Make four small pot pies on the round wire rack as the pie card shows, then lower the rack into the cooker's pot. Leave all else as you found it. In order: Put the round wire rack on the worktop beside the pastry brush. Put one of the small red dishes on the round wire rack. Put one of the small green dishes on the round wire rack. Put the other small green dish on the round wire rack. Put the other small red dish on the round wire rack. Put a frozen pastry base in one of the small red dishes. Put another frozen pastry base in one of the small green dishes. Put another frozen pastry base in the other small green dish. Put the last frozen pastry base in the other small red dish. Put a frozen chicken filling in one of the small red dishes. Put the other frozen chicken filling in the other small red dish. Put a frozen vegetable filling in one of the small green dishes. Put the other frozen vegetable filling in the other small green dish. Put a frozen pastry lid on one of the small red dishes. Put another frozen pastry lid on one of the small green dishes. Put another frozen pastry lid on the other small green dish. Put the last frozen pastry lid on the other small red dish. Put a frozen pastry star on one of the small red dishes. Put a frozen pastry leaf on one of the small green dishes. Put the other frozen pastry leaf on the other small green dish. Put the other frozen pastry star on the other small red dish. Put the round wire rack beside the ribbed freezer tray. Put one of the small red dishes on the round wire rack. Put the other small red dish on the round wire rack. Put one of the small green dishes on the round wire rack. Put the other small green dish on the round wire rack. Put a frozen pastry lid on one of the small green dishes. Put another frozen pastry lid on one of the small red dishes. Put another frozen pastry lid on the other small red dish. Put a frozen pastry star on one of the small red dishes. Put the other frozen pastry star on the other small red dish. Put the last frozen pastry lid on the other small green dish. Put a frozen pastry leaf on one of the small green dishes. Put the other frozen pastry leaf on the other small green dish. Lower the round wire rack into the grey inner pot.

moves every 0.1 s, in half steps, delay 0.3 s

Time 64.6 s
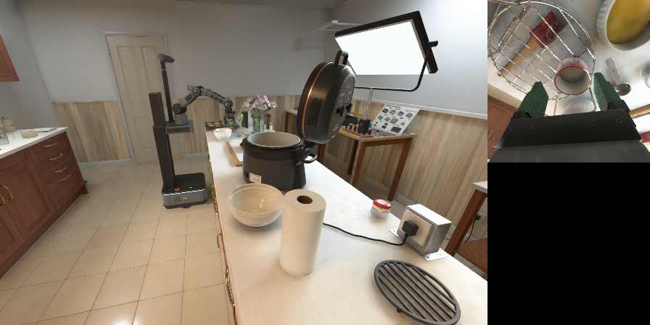C524 R464615758500600500596500471078e389537786

R477488607
R477498609
R479510607
R479530597
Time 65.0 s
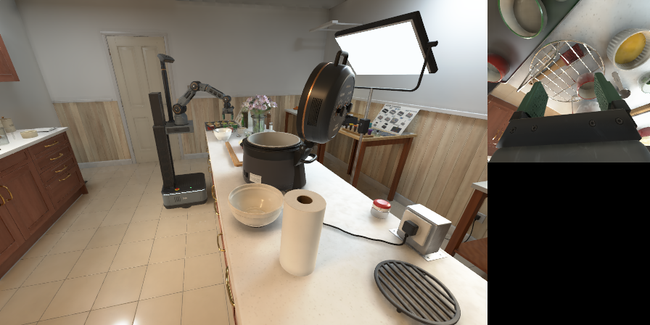C524 R459609780500600500596500471081e383527797

R483548582
R489558555
R494554527
R497534509
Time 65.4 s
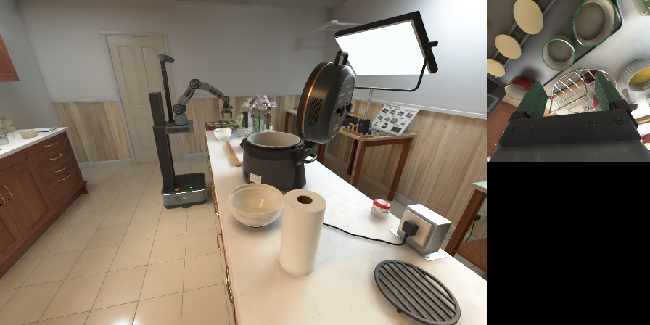C524 R455615800500600500596500471081e381524805

hold
hold
hold
R500518498500502500503
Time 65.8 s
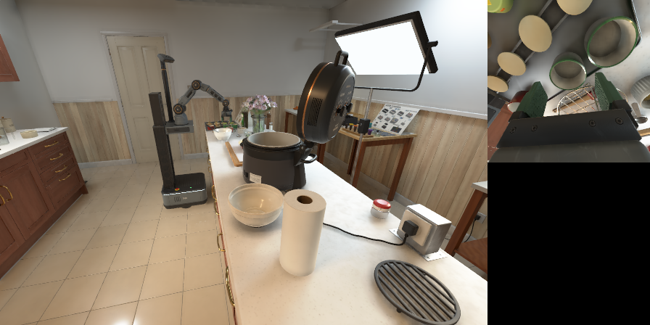C524 R454623804500600500596500471081e383526806

R500536498
R500542500
R500536500
R498526500
R498518500
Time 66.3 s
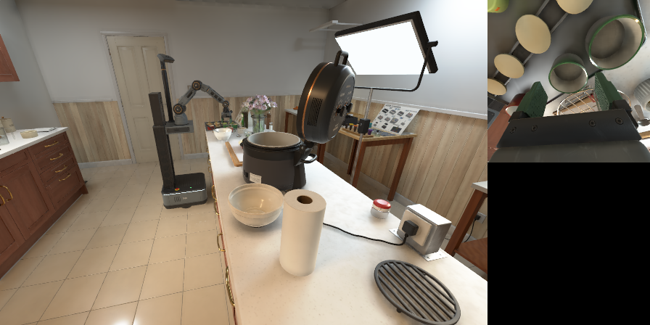C524 R454627804500600500595500470081e385528806

R498518500500500502482
hold
hold
hold
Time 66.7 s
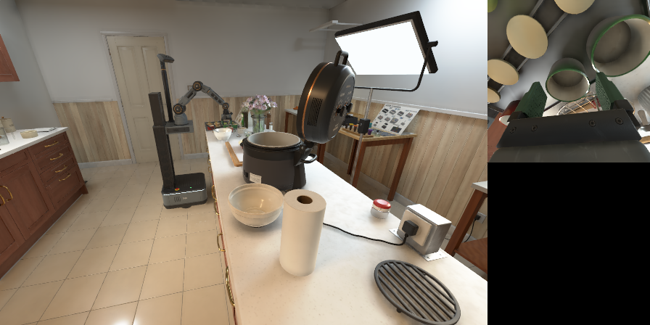C524 R454630804502600500595498470084e386529806

hold
hold
hold
hold
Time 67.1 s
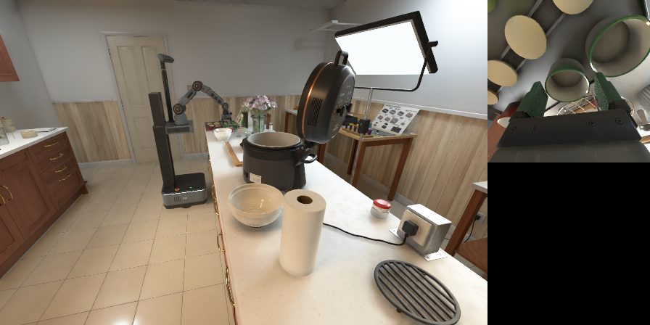C524 R455631803503600500595497469072e386529806

R496506503
R496488503
R498460500
R500430500
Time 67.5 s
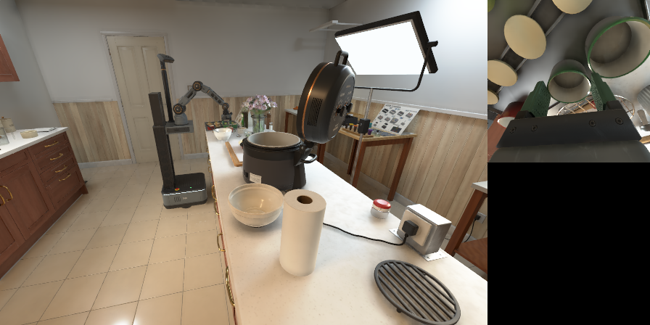C524 R454631803503600500595497469070e386529806

R498410498
R499400496
R504408477500496500500
R510426448500492502500
